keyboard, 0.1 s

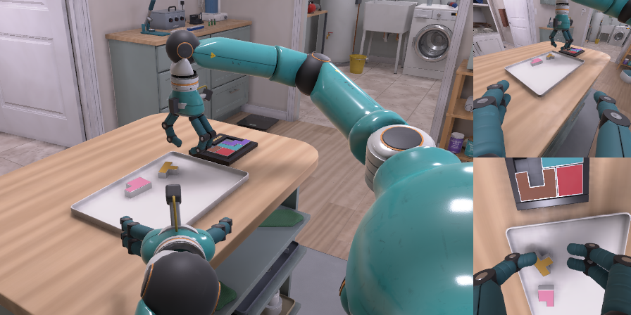R -108 407 901, 1 100 0, 81 -1 -58, 41, tips 0 -30 130, 12 28 131, -12 28 131. L -84 365 526, -15 34 93, 99 2 15, 126, tips 0 75 145, 12 -74 147, -12 -74 147. Base. Camera 461, 1 43 90, 100 -1 0

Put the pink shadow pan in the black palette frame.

R> a18 s18
